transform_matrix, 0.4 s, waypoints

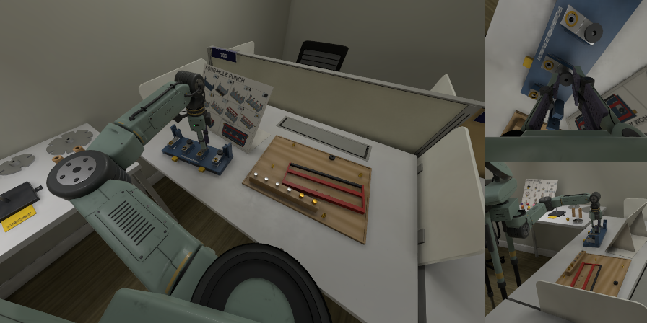R 708 287 84, 0 1 -100, 96 28 1, 22. Base. Head 12 48. Camera 233 16 543, 65 14 -74, 21 -98 0
matrix: -0.284 0.959 0.002 0.708 0.959 0.284 0.011 0.287 0.010 0.005 -1.000 0.084; gripper: 0.022
base: 0.000 0.000 0.000
head: 0.208 0.838

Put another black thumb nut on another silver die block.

matrix: -0.285 0.958 0.002 0.708 0.958 0.285 0.011 0.287 0.010 0.005 -1.000 0.075; gripper: 0.013
